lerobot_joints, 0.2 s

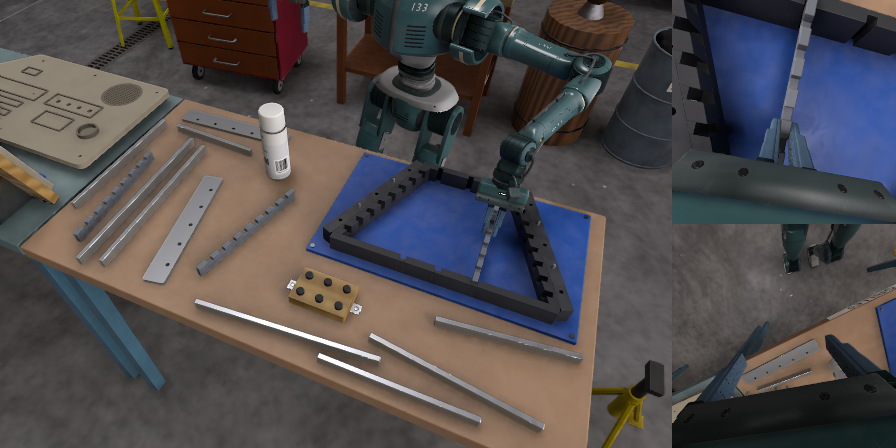R joints 129 61 -93 120 -58 107 -117, 326 -245 295, 0 0 -100, -1 100 0, 110. L joints 111 85 -123 96 79 -58 30, 463 524 54, 37 10 -92, 26 -97 0, 12. Torso joints 468. Base. Camera 1282 701 936, -51 -41 -75, -63 78 0
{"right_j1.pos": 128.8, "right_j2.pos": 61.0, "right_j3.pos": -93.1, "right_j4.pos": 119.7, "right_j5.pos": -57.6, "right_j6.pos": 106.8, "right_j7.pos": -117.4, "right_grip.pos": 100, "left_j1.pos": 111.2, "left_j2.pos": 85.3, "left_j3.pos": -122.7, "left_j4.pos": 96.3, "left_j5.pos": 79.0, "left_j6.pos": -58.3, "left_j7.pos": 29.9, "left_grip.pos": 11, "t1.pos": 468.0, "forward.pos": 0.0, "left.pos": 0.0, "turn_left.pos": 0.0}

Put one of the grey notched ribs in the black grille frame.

{"right_j1.pos": 128.8, "right_j2.pos": 61.1, "right_j3.pos": -93.1, "right_j4.pos": 119.7, "right_j5.pos": -57.6, "right_j6.pos": 106.8, "right_j7.pos": -117.4, "right_grip.pos": 100, "left_j1.pos": 108.8, "left_j2.pos": 84.6, "left_j3.pos": -123.6, "left_j4.pos": 95.7, "left_j5.pos": 78.5, "left_j6.pos": -55.2, "left_j7.pos": 30.5, "left_grip.pos": 0, "t1.pos": 468.1, "forward.pos": 0.0, "left.pos": 0.0, "turn_left.pos": 0.0}
